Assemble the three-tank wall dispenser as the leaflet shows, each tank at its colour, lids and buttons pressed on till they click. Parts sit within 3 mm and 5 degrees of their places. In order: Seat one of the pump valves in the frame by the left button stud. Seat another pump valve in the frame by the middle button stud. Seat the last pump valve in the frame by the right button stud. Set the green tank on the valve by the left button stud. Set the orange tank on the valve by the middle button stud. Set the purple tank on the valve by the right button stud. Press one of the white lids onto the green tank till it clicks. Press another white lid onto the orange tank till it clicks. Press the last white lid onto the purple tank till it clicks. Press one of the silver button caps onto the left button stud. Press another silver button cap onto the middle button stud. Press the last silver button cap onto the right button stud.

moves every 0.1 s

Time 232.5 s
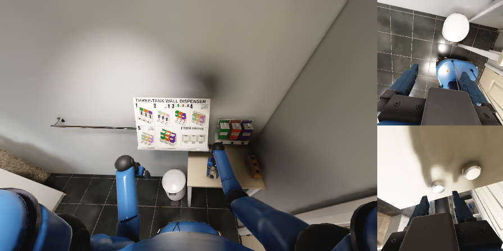C547 R542720336492592461598500479053e552647282 L428691324501599510600500497094e448655244

R500507500
R499515501499499501500
R499518501
R500516500500500500500
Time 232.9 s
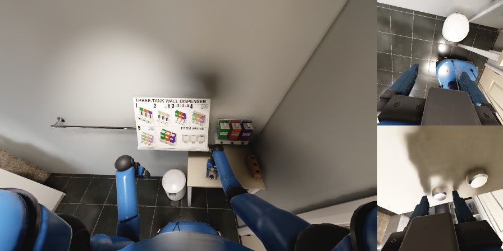C547 R541727336492591459598500480053e552645285 L428691324501599510600500497094e448655244

R501509500
hold
R500500499
R500500499500500500460
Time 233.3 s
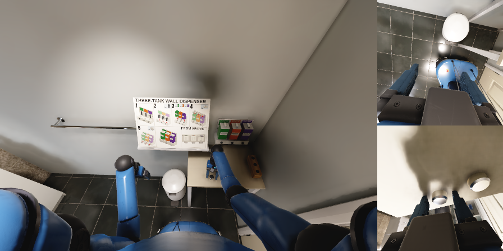C547 R542728337492591460598500480053e552645286 L428691324501599510600500497094e448655244

R500500500500500500460
R500500500500500500460
hold
R500500500500500500460
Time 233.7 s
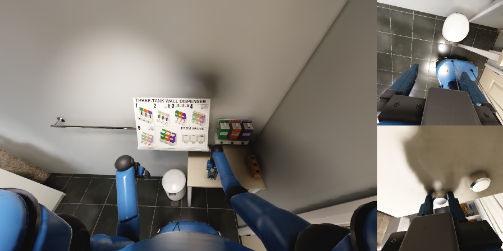C547 R542728337492591460598500480033e552645286 L428691324501599510600500497094e448655244

R500499500500500500465
R500498500
R500492500501500500500
R500487500502500500500
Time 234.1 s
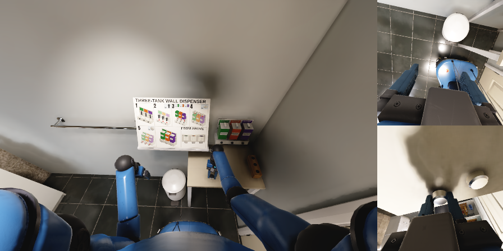C547 R542726337492592461598500480032e552645285 L428692324501599510600500497094e448655244

R501489503508500499500
R502493506513499498500
R504494509516498498500
R505493512518498498500
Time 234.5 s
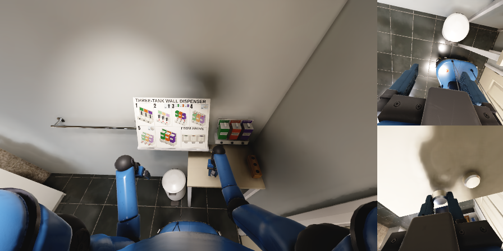C547 R543722340495598480598502482032e553650275 L428691324501599510600500497094e448655244

R506493514518499498500
R506493514518499498500
R506492515519498498500
R506490516519498498500
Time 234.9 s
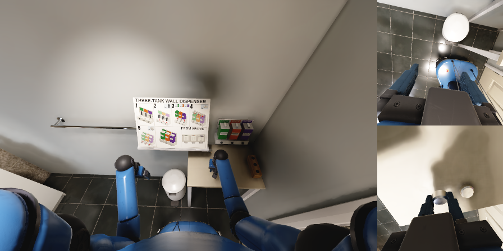C547 R546719347498600509599504485032e553653263 L428691324501599510600500497094e448655244

R507489517518499497500
R508489517518499497500
R508488518519498498500
R509487519519498498500
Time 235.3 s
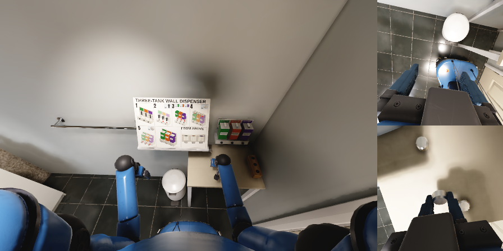C547 R549714355501593536599504488032e554654255 L428691324501599510600500497094e448655244

R509486520519499498500
R509485521519498498500
R510485521519498498500
R510484521518499498500
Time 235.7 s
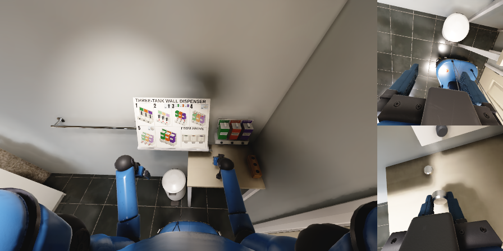C547 R553707364502579561600504492032e555655249 L428691324501599510600500497094e448655244

R510483522518499498500
R510483522519498497500
R511483521519498497500
R511482521518499498500
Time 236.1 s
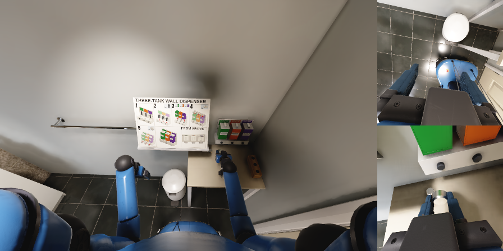C547 R558699374503559581600502495032e555655247 L428691324501599510600500497094e448655244

R509484519516499498500
R508486517514499498500
R506489512511499499500
R504493507507499499500
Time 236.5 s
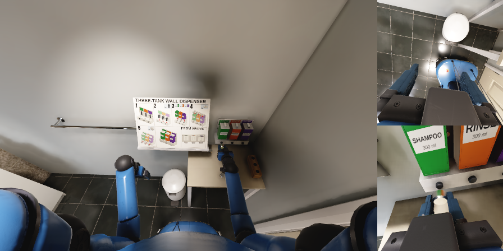C547 R561694380503542591600500497032e555655248 L428691324501599510600500497094e448655244

R502496503
R501498501501500500500
hold
hold
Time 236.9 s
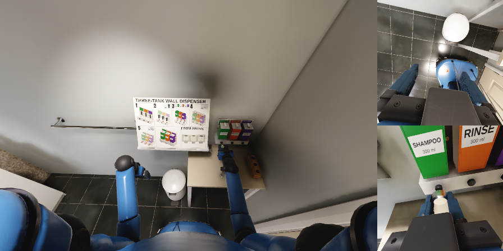C547 R562693381503541591600500497032e555655249 L428691324501599510600500497094e448655244

R499500507
R499500514
R500499514
R501500509
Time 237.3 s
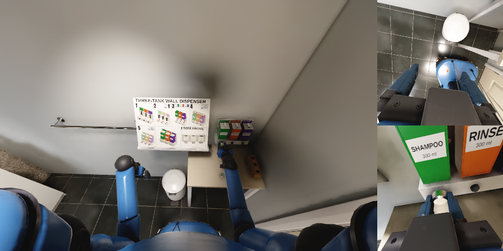C547 R561693386503541591600500497032e556655253 L428691324501599510600500497094e448655244

R500499506
R500500504
hold
hold
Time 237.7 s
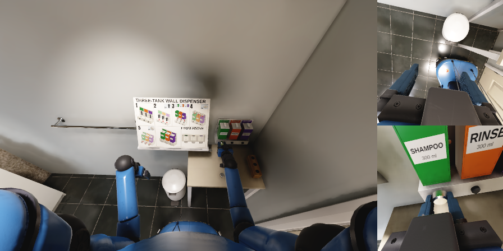C547 R562693387503541591600500497032e556655256 L428691324501599510600500497094e448655245

hold
R500500508
R500500513
R500500513
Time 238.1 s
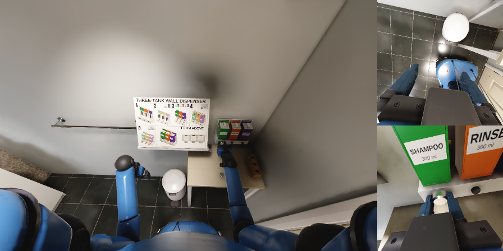C547 R562693389503541591600500497032e556654258 L429691325501599511600500497094e448655246

R501500513
hold
hold
R500500506
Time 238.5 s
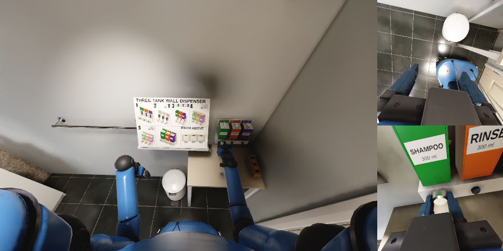C547 R562693388503541591600500497032e556654257 L429691325501599510600500497094e448655245

R500500501501501500515
R500500500
hold
hold
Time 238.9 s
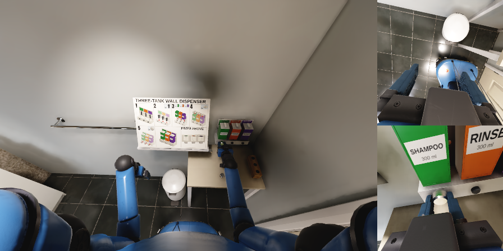C547 R562693387503541591600500497036e556655254 L428691324501599510600500497094e448655244

R500500501500500500500
hold
R500500499
R500500489
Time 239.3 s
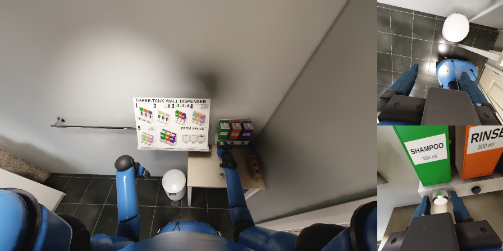C547 R561693386503541591600500497047e556654254 L428692324501599510600500497094e448655244

R499500480499500500506
R499502478495500500500
R500505481489500501500
R500509483484500501500
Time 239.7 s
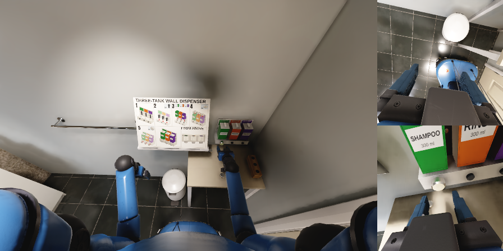C547 R561695378503551586600500497053e555655248 L428691324501599510600500497094e448655244

R500512482482500500500
R500514480481500500500
R500515478480500501500
R500516477480500501500
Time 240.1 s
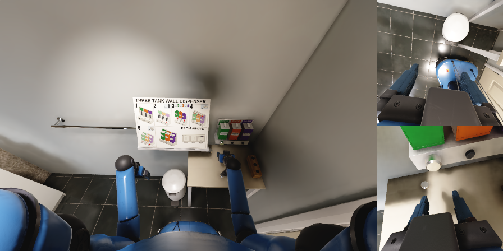C547 R561701368502574567600500497053e555655248 L428692324501599510600500497094e448655244

R500516477481500501500
R500517477481500501500
R500518477481500501500
R500519476481500501500
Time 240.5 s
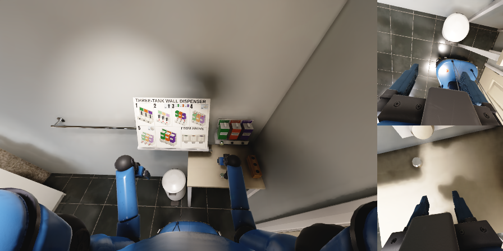C547 R561709357501590543600500497053e556655252 L428691324501599510600500497094e448655244

R500519476480500500500
R500519475480500500500
R500518475481500501500
R500516478483500501500
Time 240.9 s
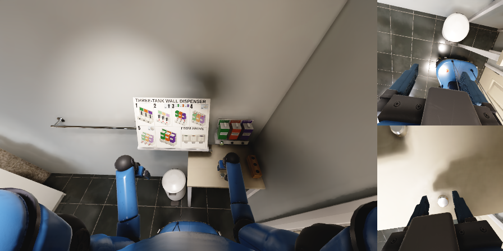C547 R561717347500599515600500497053e556654257 L428691324501599510600500497094e448655244

R500514481485500501500
R500510486489500500500
R500506490493500500500
R500502495
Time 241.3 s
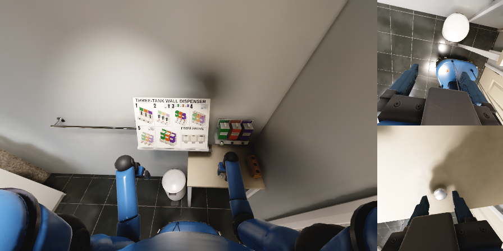C547 R561721341500600500600500497053e556653261 L428691324501599510600500497094e448655244

R500500498499500500500
R500500500
hold
R500501501
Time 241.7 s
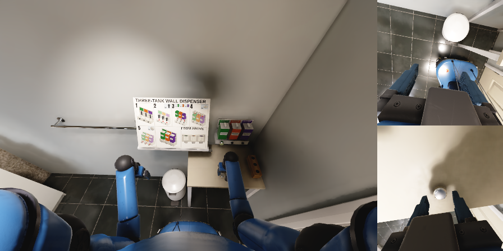C547 R561722341500600500600500497053e556653262 L428691324501599510600500497094e448655244

R500508501
R500515500
R500517499
R500516500
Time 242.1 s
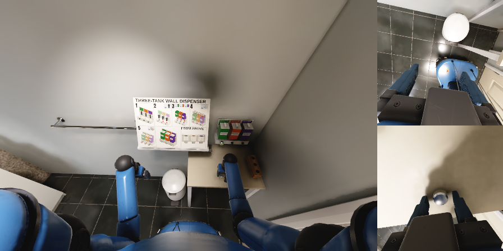C547 R561728341500600500600500497053e556653263 L428691324501599510600500497094e448655244

R500510500
hold
hold
R500499500500500500460
R500499500500500500460
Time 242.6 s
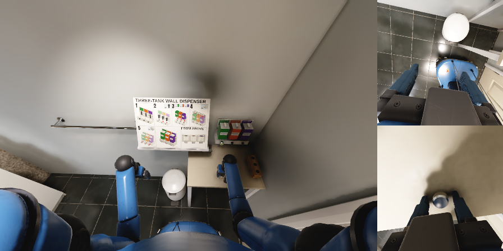C547 R562730341500600500600500497053e556653263 L428691324501599510600500497094e448655244

R500500500500500500460
R500500500
R500500500500500500460
hold
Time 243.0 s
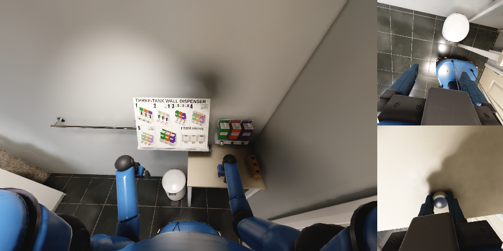C547 R561730341500600500600500497032e556653263 L428691324501599510600500497094e448655244

R500498500
R500492500
R500487500502500500500
R500490502508500500500
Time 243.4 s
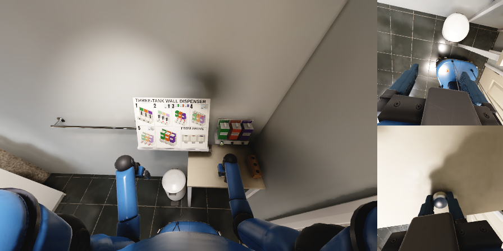C547 R561726341500600503600500497032e556653262 L428692324501599510600500497094e448655244

R501495504514499501500
R502497506517499501500
R503497507519499501500
R503497509519499502500
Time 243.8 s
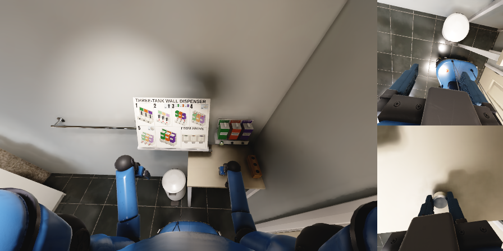C547 R562725344498596529600503499032e556655250 L428691324501599510600500497094e448655244

R504497510519499503500
R505496511519499503500
R506496512519499503500
R506496513519499503500
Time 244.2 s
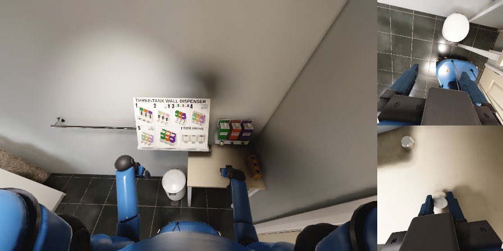C547 R565723349493583555600508502032e555655242 L428691324501599510600500497094e448655244

R506495513519499503500
R507493514519499503500
R508492515519499503500
R508490517519499503500
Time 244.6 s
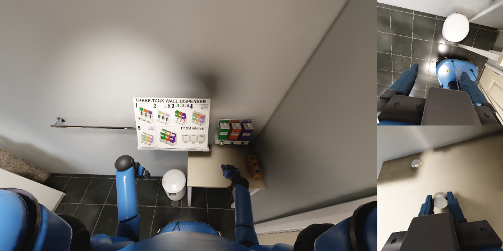C547 R568720356488564576599511506032e554655239 L428691324501599510600500497094e448655244

R509487518519499503500
R510484519519500502500
R510480521519501500500
R511476523519502499500
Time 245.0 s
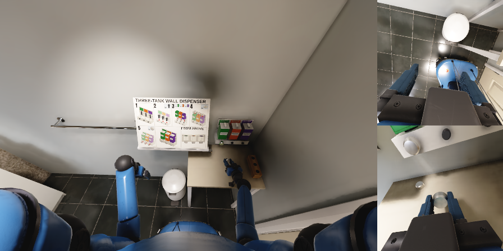C547 R572712365488539591599511509032e554655243 L428691324501599510600500497094e448655244

R512473524519503498500
R513470526519505497500
R512469526518506496500
R511470523516506496500
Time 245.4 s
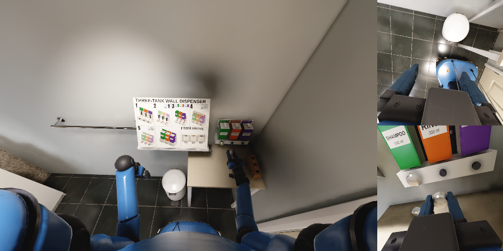C547 R578700376496513599600504503032e557655250 L428691324501599510600500497094e448655244

R511474519513506496500
R508480514509505497500
R504486509506504498500
R502493504
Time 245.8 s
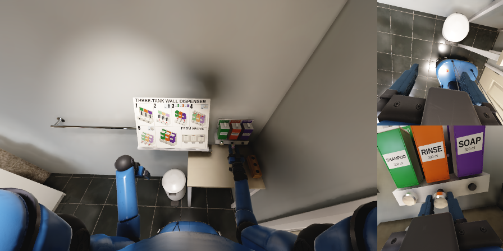C547 R581692382503501600600500497032e558654255 L428691324501599510600500497094e448655244

hold
R500500499501500500500
hold
R500499500
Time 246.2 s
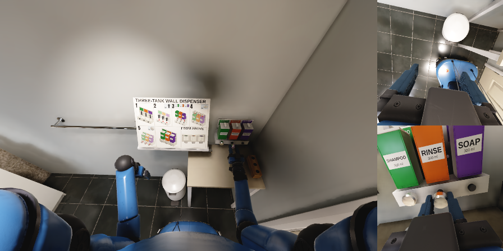C547 R581692382503500600600500497032e558654256 L428691324501599510600500497094e448655244

R500499502
R501499507
R501498513
R500499513
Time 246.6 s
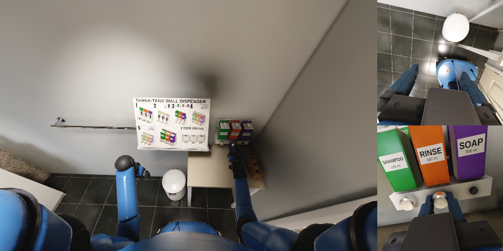C547 R581692386503500600600500497032e559654259 L428691324501599510600500497094e448655244

R500500510
R500500506
R500499504
hold
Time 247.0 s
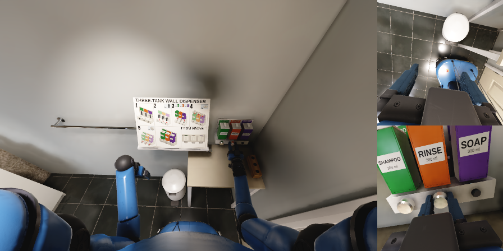C547 R581692388503500600600500497032e560653262 L428691324501599510600500497094e448655244

hold
hold
R500500508
R501500513
R501499513
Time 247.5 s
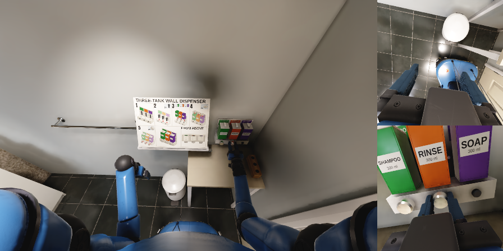C547 R581692389503500600600500497032e560653264 L429691325501599510600500497094e449655245

hold
hold
R501500506
R501500501500500500515
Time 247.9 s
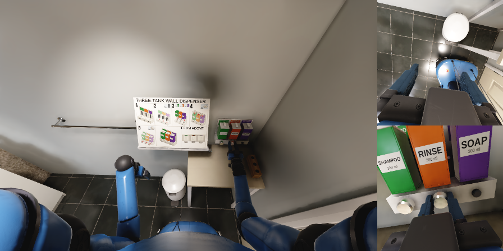C547 R581692389503500600600500497032e560653264 L428691325501599510600500497094e448655245

R500500500
hold
hold
R500499499
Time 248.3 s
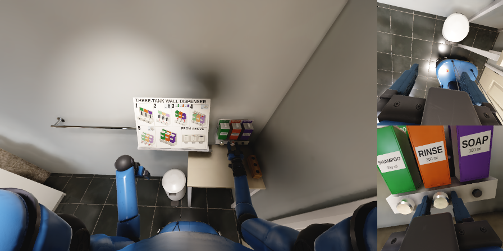C547 R581692388503500600600500497047e560653262 L428691324501599510600500497094e448655244

R500499490
R499500481499500499506
R499500482498500495500
R499501488498499490500
